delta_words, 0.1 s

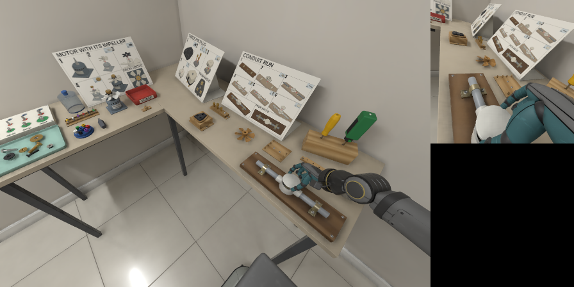R 269 513 298, -41 91 6, 14 0 99, 37, tips 13 4 105, 13 71 105, 5 38 53. Base. Head 47 48. Camera 585, 0 74 67, 100 0 0

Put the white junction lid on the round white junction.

R down 10 away 1 close 15t500509500i501491500m500500500 B500500500 E499500
